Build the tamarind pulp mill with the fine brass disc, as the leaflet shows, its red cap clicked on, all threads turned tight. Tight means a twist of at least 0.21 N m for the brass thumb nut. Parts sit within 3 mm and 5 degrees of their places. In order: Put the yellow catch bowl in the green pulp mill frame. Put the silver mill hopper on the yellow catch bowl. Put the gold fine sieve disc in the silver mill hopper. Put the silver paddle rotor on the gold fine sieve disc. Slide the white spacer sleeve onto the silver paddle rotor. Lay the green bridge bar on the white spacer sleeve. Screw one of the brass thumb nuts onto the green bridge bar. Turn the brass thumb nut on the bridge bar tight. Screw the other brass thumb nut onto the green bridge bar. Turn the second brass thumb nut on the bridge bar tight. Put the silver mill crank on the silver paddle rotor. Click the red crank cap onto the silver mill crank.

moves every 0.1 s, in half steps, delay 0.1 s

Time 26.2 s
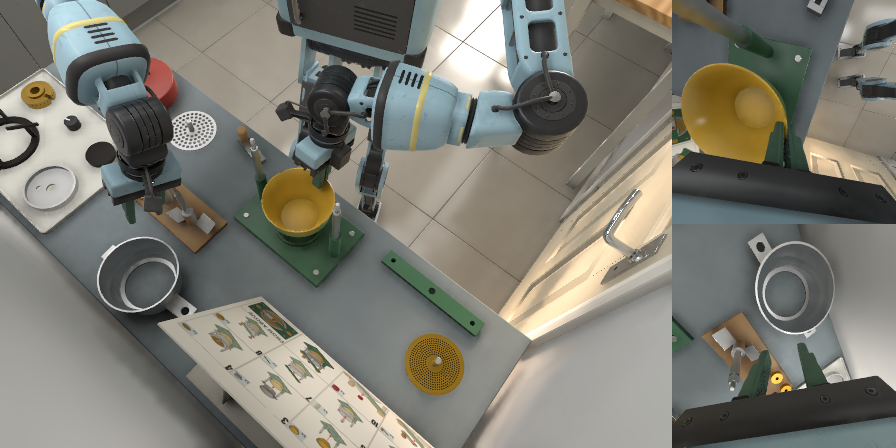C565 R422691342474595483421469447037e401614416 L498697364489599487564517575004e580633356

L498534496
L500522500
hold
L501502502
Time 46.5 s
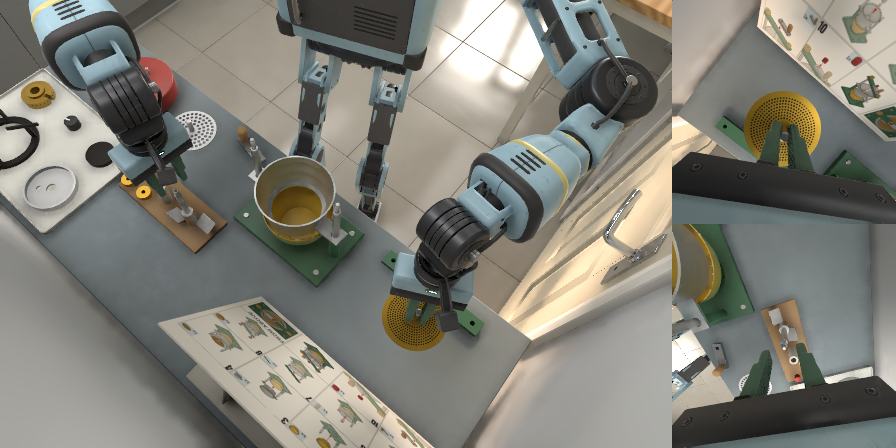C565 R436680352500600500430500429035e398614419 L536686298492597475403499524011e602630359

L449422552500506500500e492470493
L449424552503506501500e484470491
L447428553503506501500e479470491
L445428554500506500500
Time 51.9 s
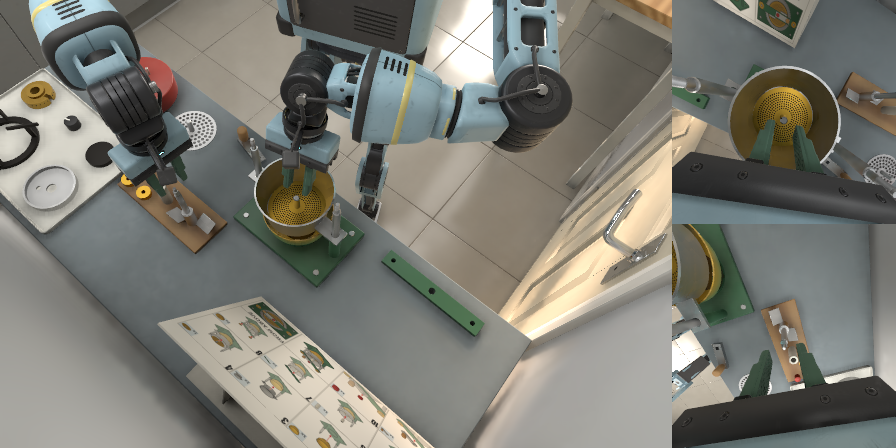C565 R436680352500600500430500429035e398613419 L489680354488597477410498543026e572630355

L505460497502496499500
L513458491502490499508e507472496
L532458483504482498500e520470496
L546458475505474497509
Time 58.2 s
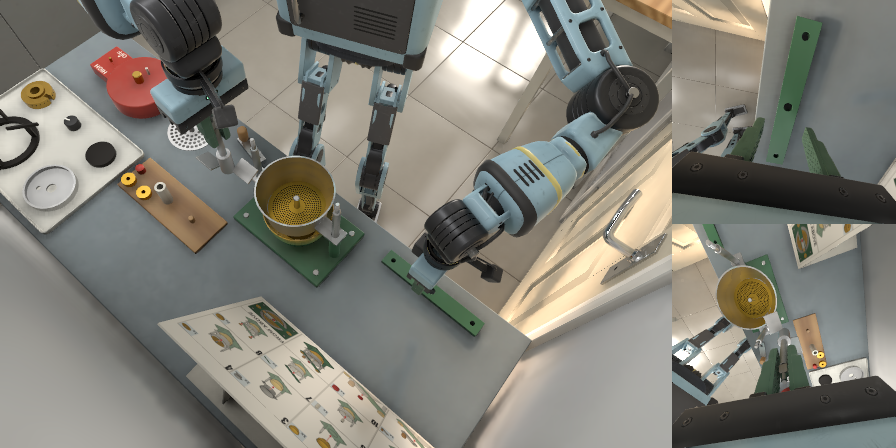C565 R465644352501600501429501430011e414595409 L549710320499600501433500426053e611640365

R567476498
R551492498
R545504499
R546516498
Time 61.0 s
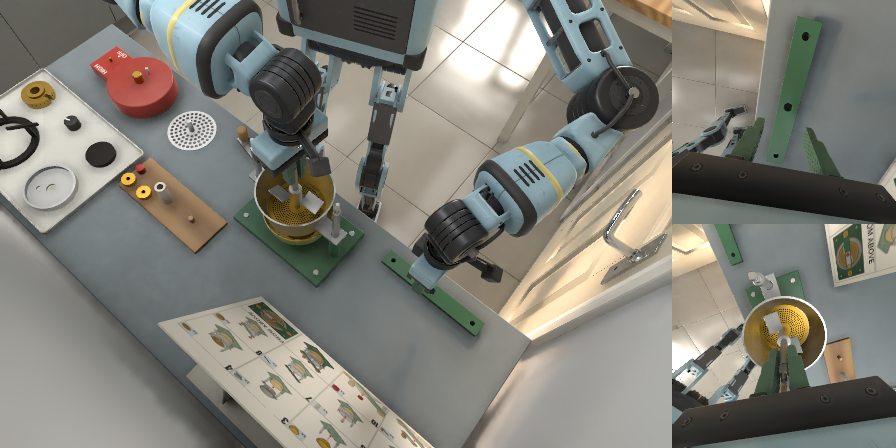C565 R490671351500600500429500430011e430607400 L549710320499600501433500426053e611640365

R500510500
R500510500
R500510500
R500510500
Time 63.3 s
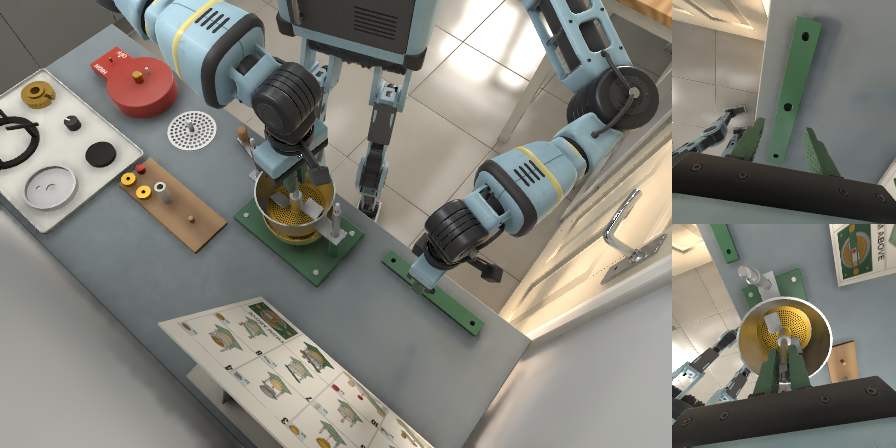C565 R490676351500600500429500430021e430610399 L549710320499600501433500426053e611640365

hold
R500498500
R500484500
R500464500
R500442500
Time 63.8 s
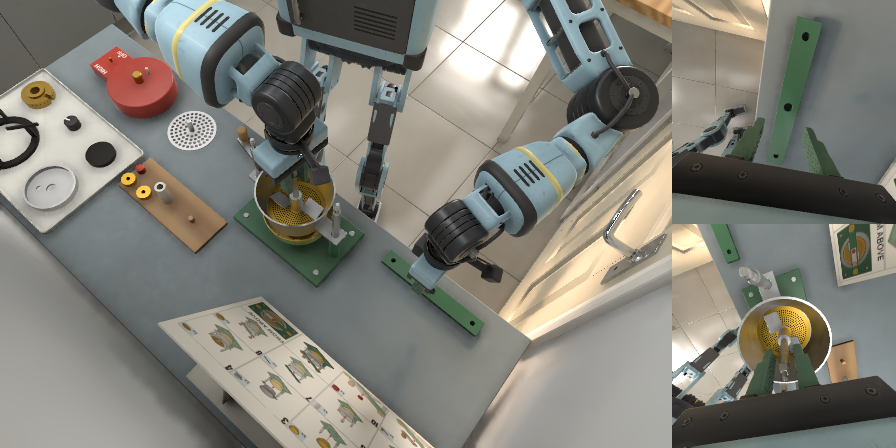C565 R490675351500600500429500430025e430610399 L549710320499600501433500426053e611640365

R498428501500500500504
R488430504
R471446509500500500508
R440470514
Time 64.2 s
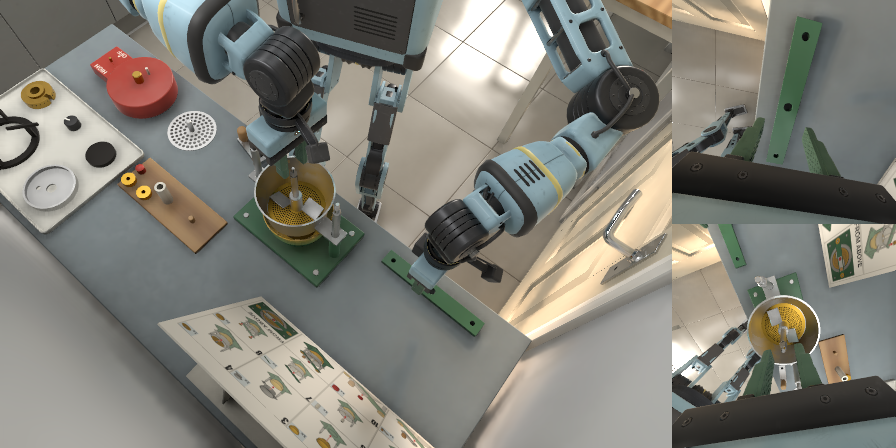C565 R489661351500600500429500430029e429603401 L549710320499600501433500426053e611640365

R415490519
R403508522
R401520523
R408538522
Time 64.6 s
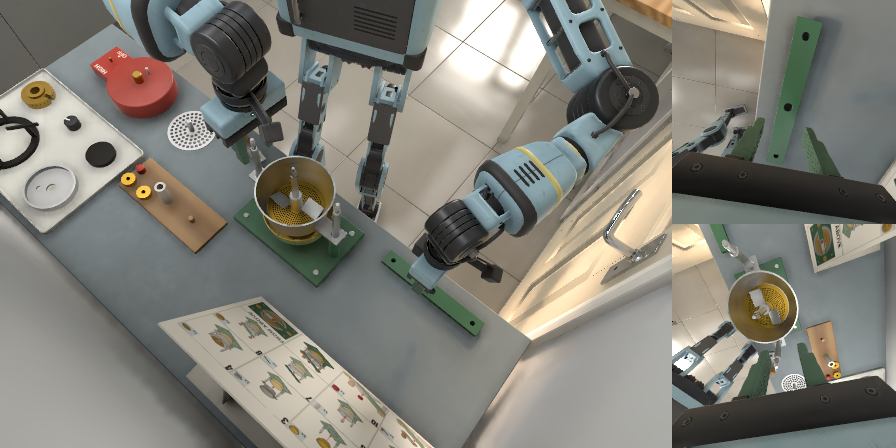C565 R472658355500600500429500430037e415601408 L549710320499600501433500426053e611640365

R416554520
R419566518
R423570517e455528538
R425572517
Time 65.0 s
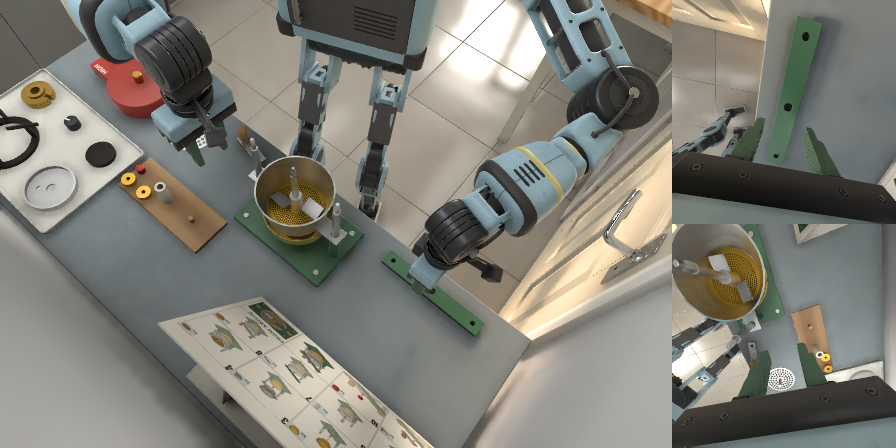C565 R453669360500600500429500430037e401607417 L549710320499600501433500426053e611640365

R425570517
R424572518
R425570517
R429566515
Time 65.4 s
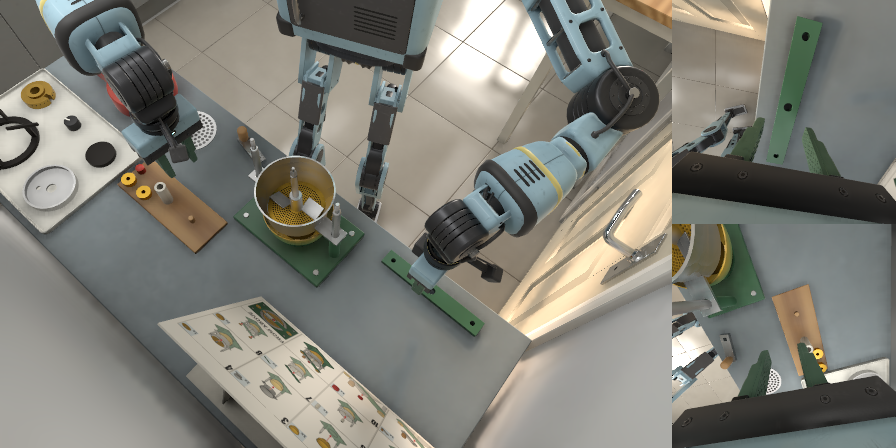C565 R436685364501600500429500430037e392614426 L549710320499600501433500426053e611640365

R435560514
R454546511
R472528506
R486512503
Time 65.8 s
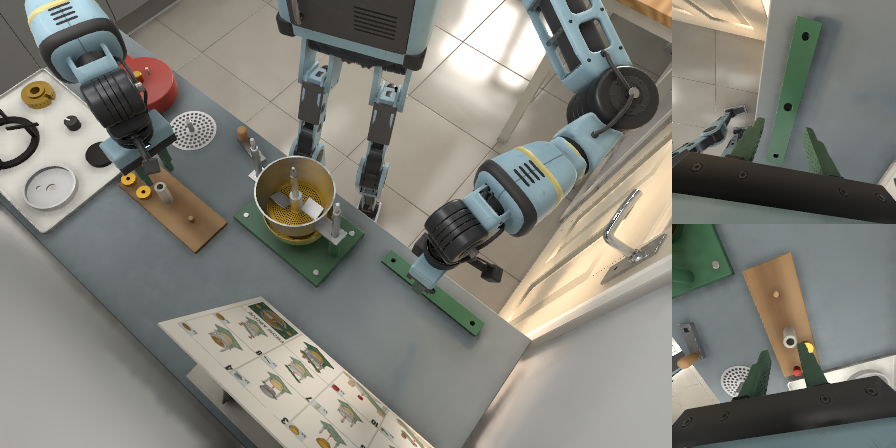C565 R422697367501600500429500430037e387621433 L549710320499600501433500426053e611640365

hold
hold
R502502499
R503514494
R504528486
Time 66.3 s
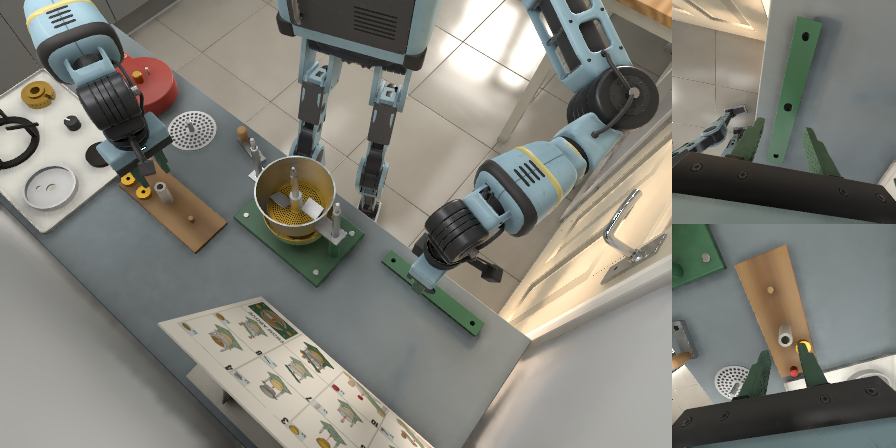C565 R420699367500600500429500430037e387621433 L549710320499600501433500426053e611640365

R505538488
R503542494
R501538497
R499530498500500500500
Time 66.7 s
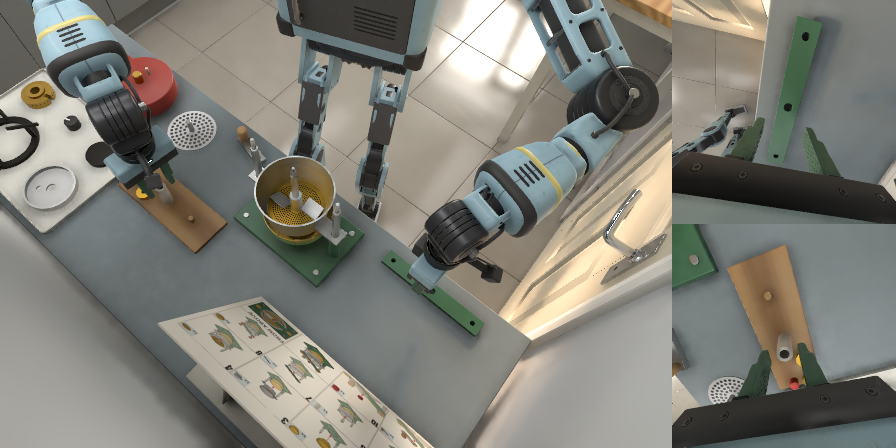C565 R421707365500600500429500430037e389625430 L549710320499600501433500426053e611640365

R498518501e504502495
hold
hold
hold
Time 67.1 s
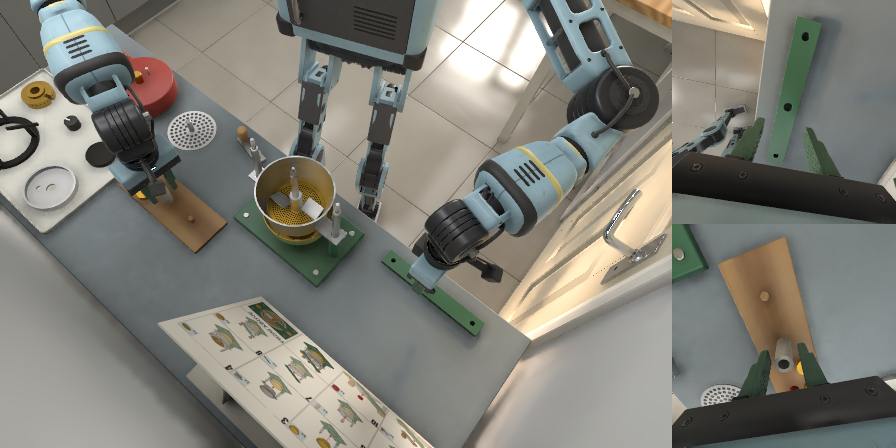C565 R421711365500600500429500430037e390627430 L549710320499600501433500426053e611640365

R500500500500500500463
hold
hold
hold
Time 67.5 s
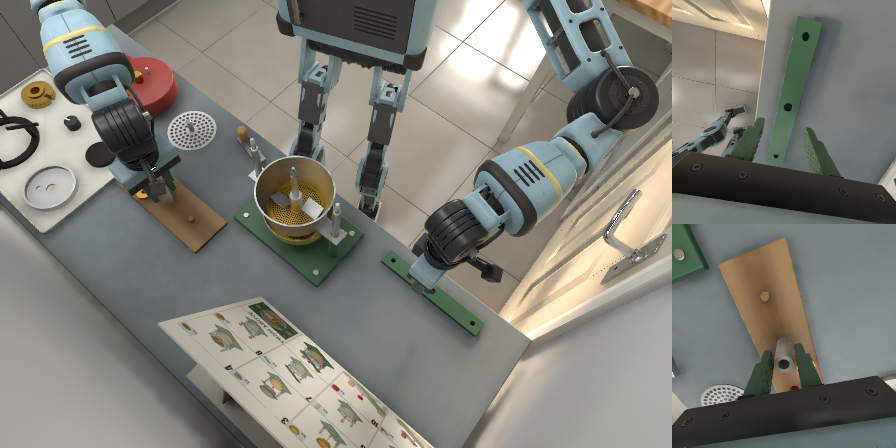C565 R421711365500600500429500430022e390627430 L549710320499600501433500426053e611640365

hold
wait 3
R500482500
R503460501
R512434498
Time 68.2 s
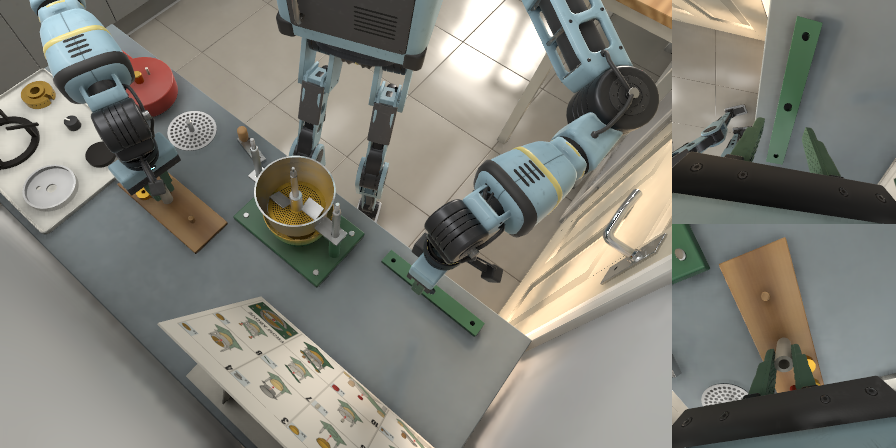C565 R421710365500600500429500430021e390626430 L549710320499600501433500426053e611640365

R527418495
R547414491
R567420489
R578426485
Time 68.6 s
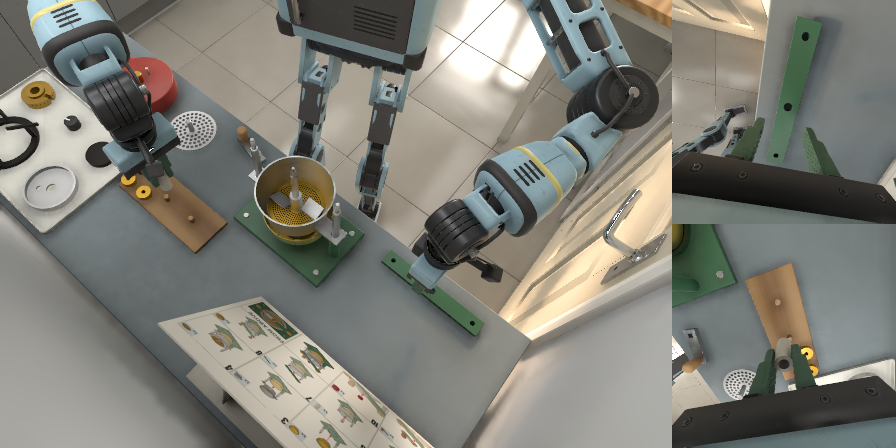C565 R427693364500600500429500430021e390619429 L549710320499600501433500426053e611640365

R583432485e535464459
R583434485e538462457
R583434485
R584434487
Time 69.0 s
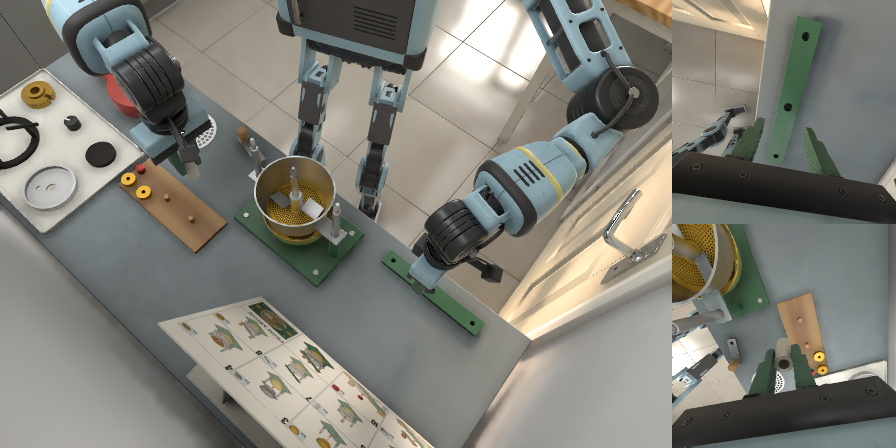C565 R445677361500600500429500430021e397611420 L549710320499600501433500426053e611640365

R585430484
R583434485
R583436485
R585438486
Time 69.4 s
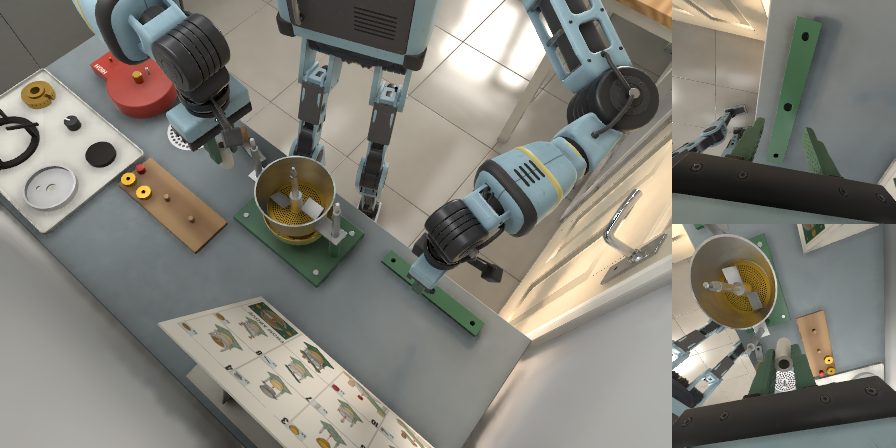C565 R463662358500600500429500430021e408604411 L549710320499600501433500426053e611640365

R583442485
R570458487
R554474491
R539492493
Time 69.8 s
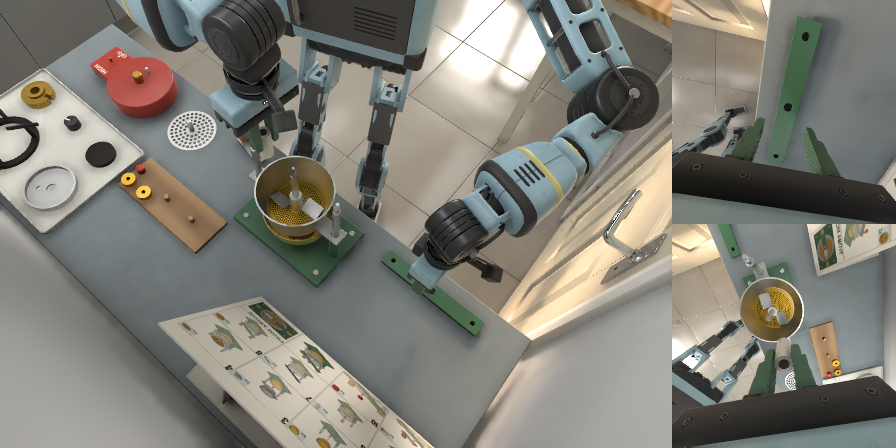C565 R481650355500600501429500430021e422598404 L549710320499600501433500426053e611640365

R527504495
R514520497
R506528499
R503520501
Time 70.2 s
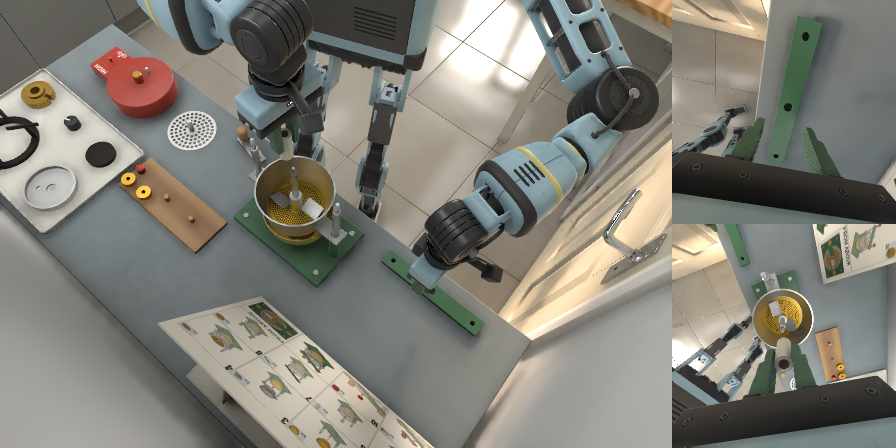C565 R487651353500600500429500430021e427598402 L549710320499600501433500426053e611640365

hold
R500500500
hold
hold
R503502496
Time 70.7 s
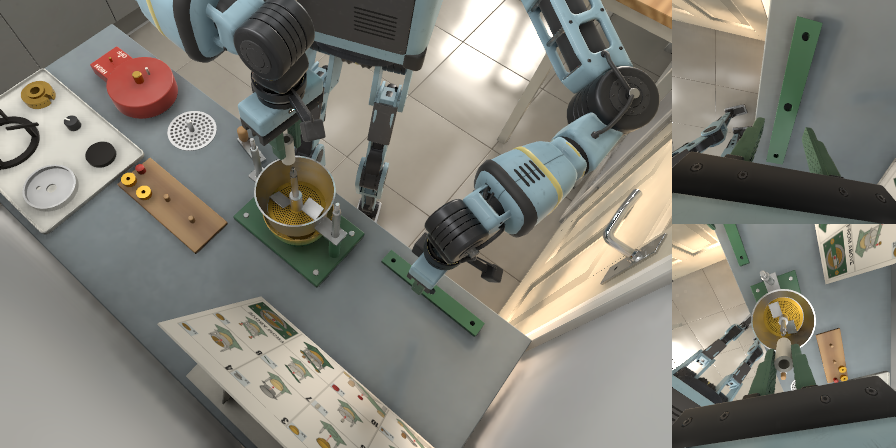C565 R488654353500600500429500430021e427599402 L549710320499600501433500426053e611640365

R505504493
R507506492
R507506492
R505508493
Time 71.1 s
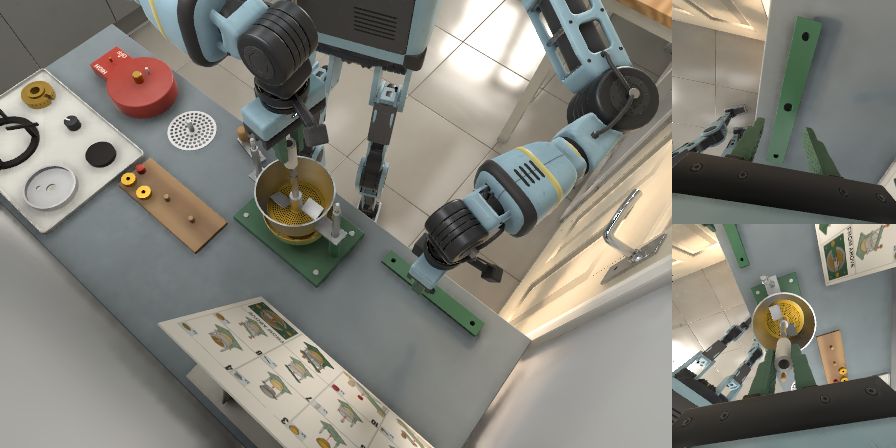C565 R489654352500600500429500430021e429600401 L549710320499600501433500426053e611640365

R503508496
R502510499
R500512500
R500512500e503498501
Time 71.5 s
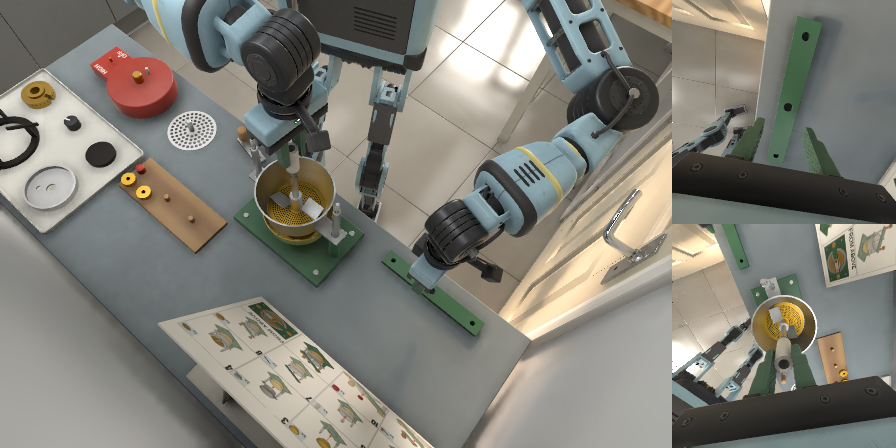C565 R489656351500600500429500430021e430601400 L549710320499600501433500426053e611640365

R500510500
R502510499
R500514500
R499510498
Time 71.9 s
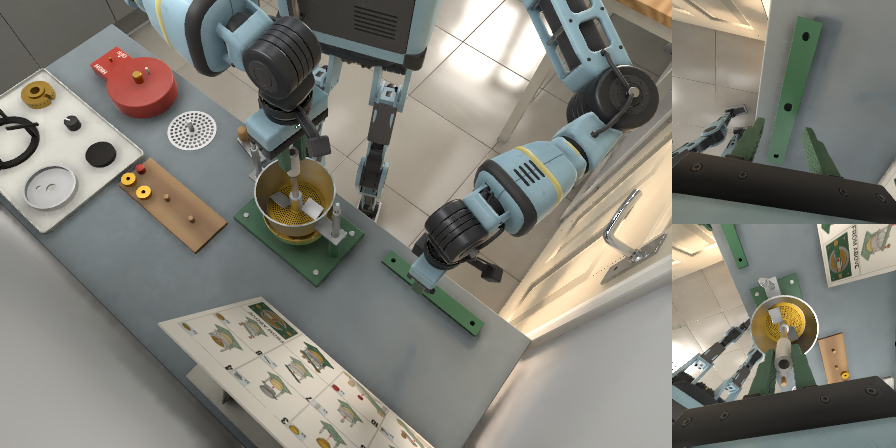C565 R490659351500600501429501430021e430601400 L549710321499600501433500426053e611640365

R499510498
R500512500
R500512500
R500512500
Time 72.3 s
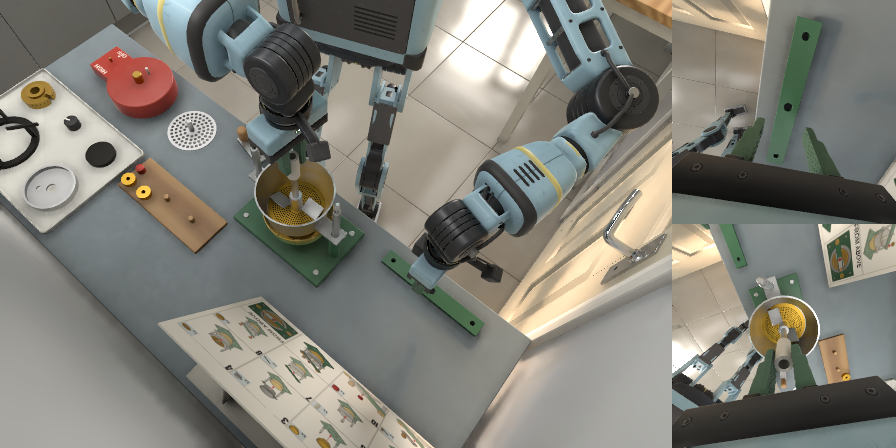C565 R490662351500600500429500430021e430603400 L549710320499600501433500426053e611640365

R500508500
R500504500
hold
hold
hold
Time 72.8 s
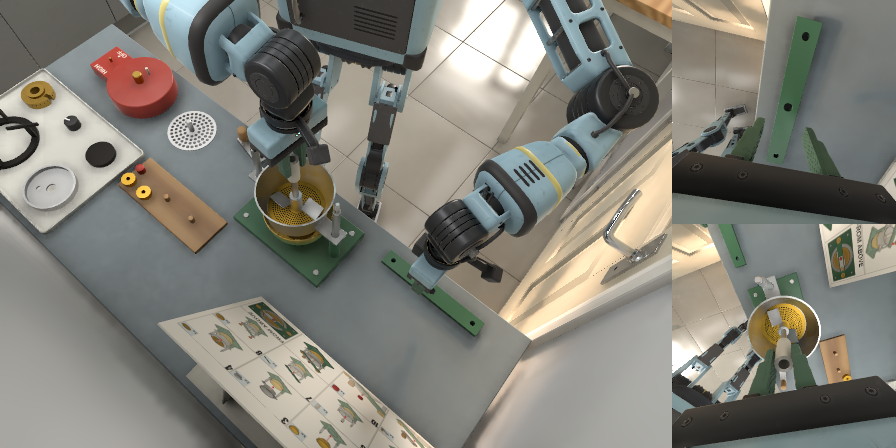C565 R489663351500600500429500430021e430604400 L549710320499600501433500426053e611640365

R500514500
R500530500
R500546500
R500552500
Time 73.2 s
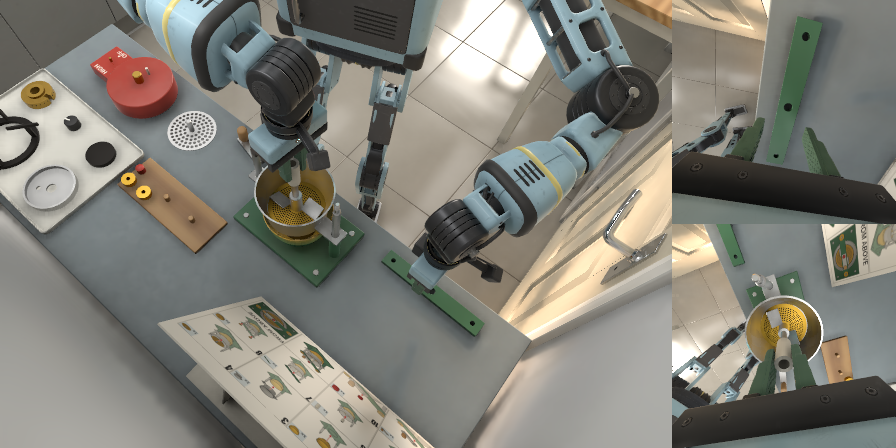C565 R490668351500600500429501430021e430605400 L549710320499600501433500426053e611640365

R501550502
R500540500
R500530500
R500518500
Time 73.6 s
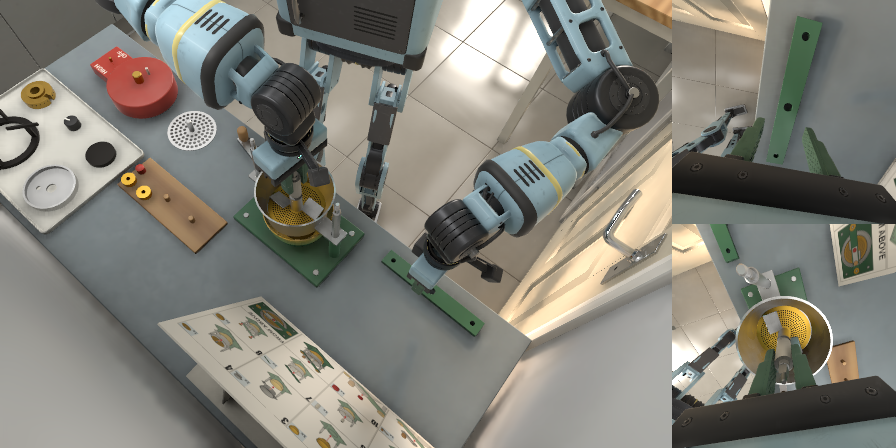C565 R490678351500600500429501430021e430611399 L549710320499600501433500426053e611640365

R500508500
hold
hold
R500500500
hold
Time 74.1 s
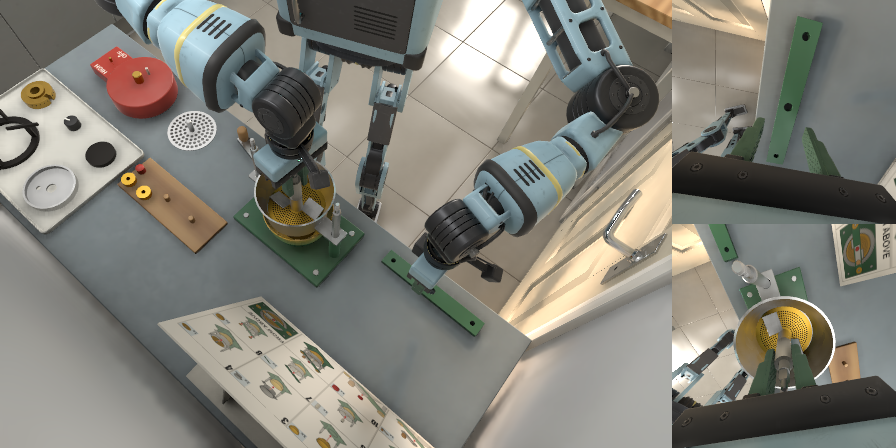C565 R490679351500600500429500430021e430612399 L549710321499600501433500426053e611640365

hold
hold
R500500500500500500515
hold
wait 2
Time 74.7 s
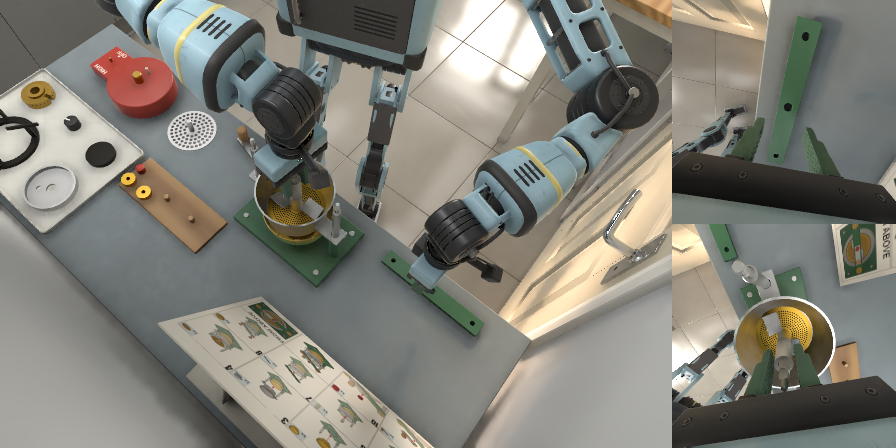C565 R490679351500600500429500430035e430612399 L549710320499600501433500426053e611640365

R500494500
R500478500
R500456500
R500432500
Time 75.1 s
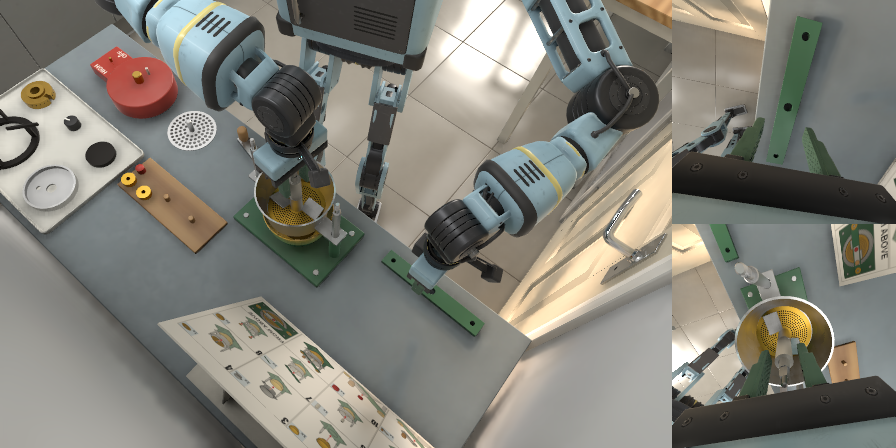C565 R490677351500600500429500430036e430611399 L549710320499600501433500426053e611640365

R498420501
R492426502
R484442504500498500500
R476468506500496500500
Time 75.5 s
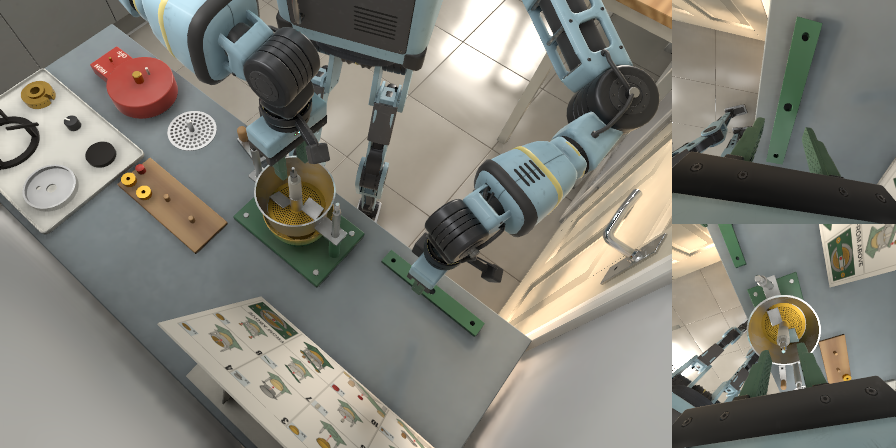C565 R489661351500600500429500430036e429603401 L549710320499600501433500426053e611640365

R467488506500496500503
R455498508500494500500
R437502513500492500500
R416512518500490500500
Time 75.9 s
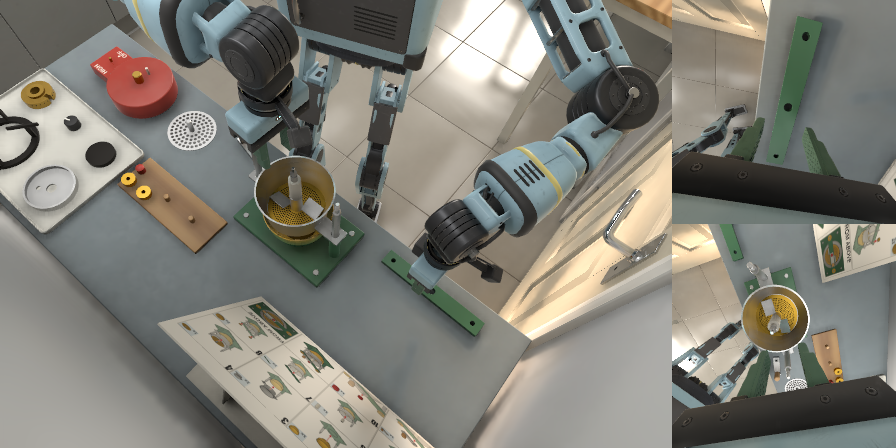C565 R482657353500600500432500427039e423601403 L549710320499600501433500426053e611640365

R404526520501490502500
R404542520503490501500
R409556517502488499500
R414568517500488500500e445530541
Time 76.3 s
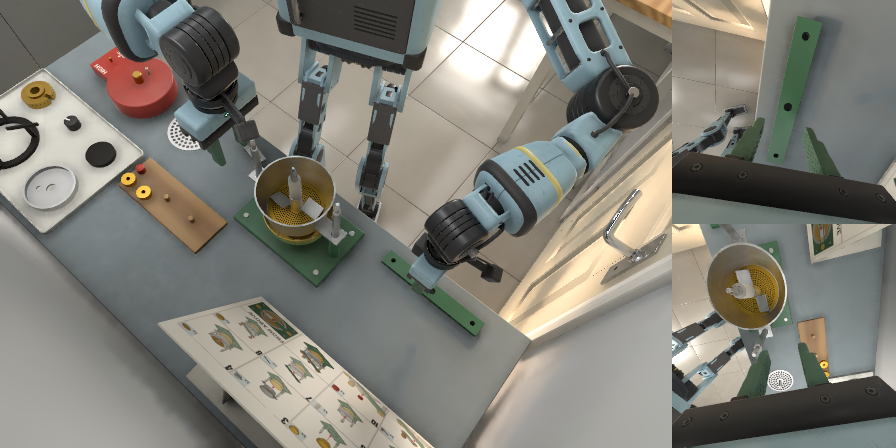C565 R462662357500600500437500422039e408604412 L549710320499600501433500426053e611640365

R416570518500490500500
R419570518500490500500
R418572517500490500500
R418572517501490502500
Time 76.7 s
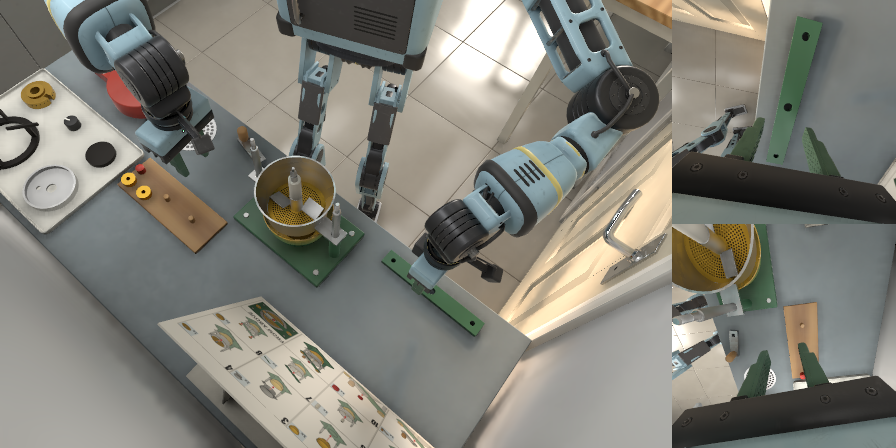C565 R443677361501600500444501417039e396612421 L549710320499600501433500426053e611640365

R420570516501492502500
R420570516500492500500
R420570516500490500500
R423568517498490501500
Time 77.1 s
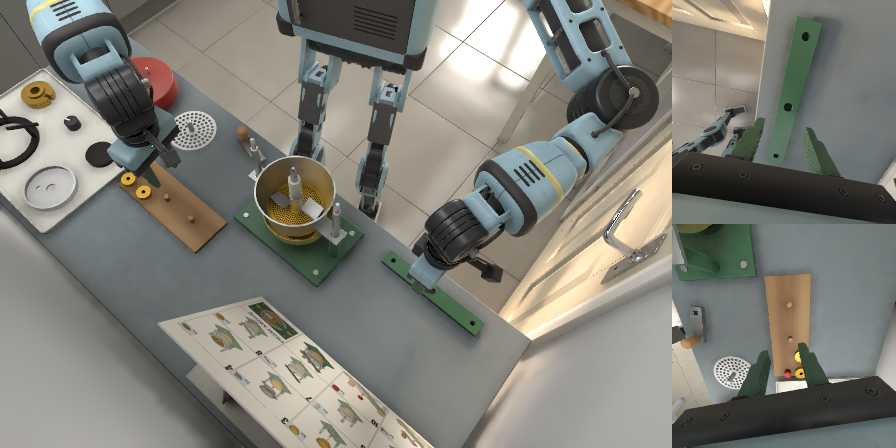C565 R425693364500600501450501413039e389619430 L549710320499600501433500426053e611640365

R433558515498492501500e486518525
R451542510500494500500
R471524504
R488512502
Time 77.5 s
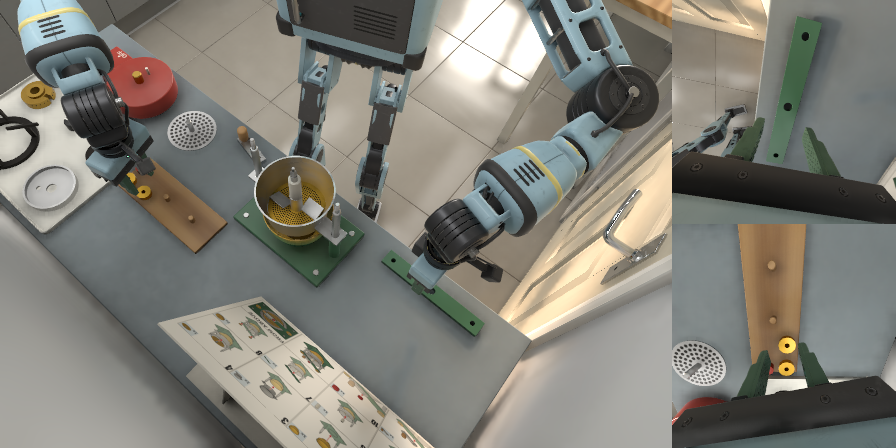C565 R411706367500600500456500410039e386624436 L549709320499600501433500426053e611639365

hold
hold
hold
hold
L499510498
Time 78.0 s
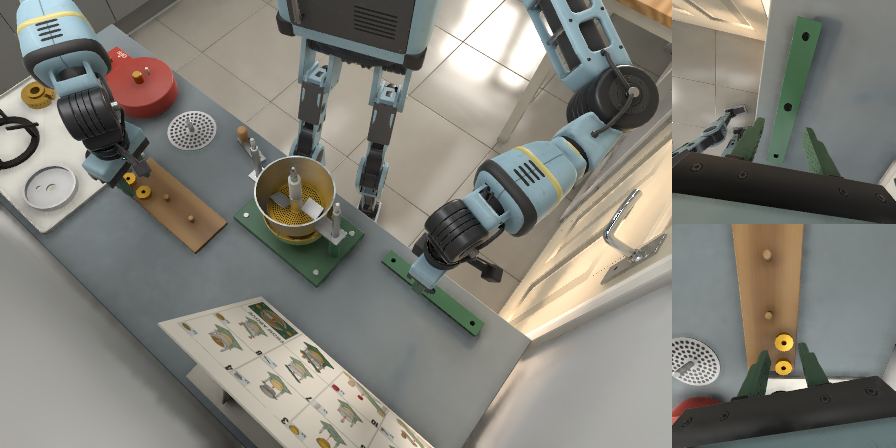C565 R409707368500600500456500410039e386625436 L549710320499600501433500426053e611639365

L501522497
L501532497
L501538497
L502532499
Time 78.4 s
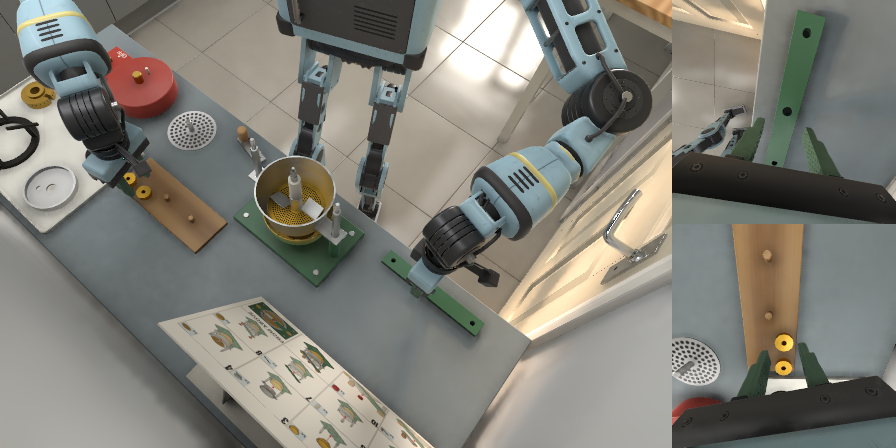C565 R409707368500600500456500410039e386625436 L549715320499600501433500426053e610641365

L502522499
L500512500
hold
hold
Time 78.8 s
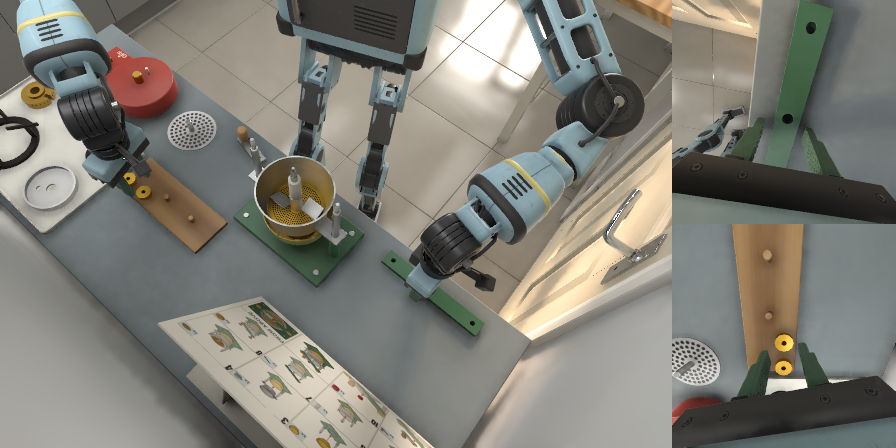C565 R409707368500600500456500410039e386625436 L549719320499600501433500425053e608644366

L500500500500500500460
L500500500500500500460
L500500500500500500460
L500500500500500500465
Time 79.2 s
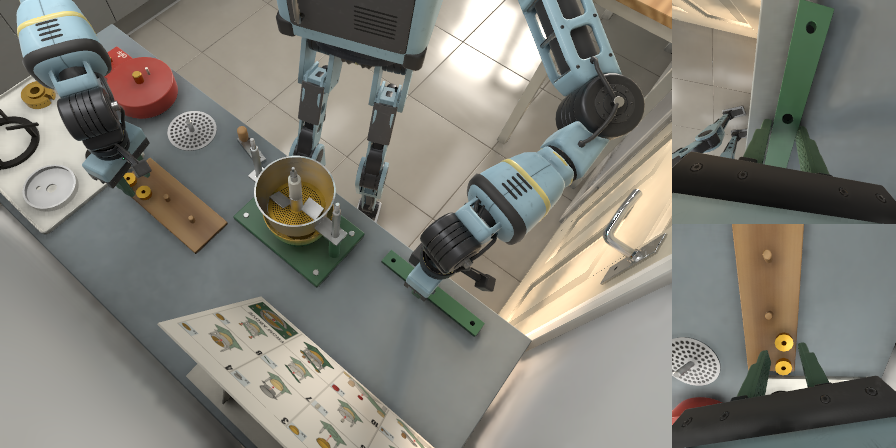C565 R409707368500600500456500410039e386625436 L549719320499600501433500425032e608644366

hold
hold
L498482501
L496460502
L488434507
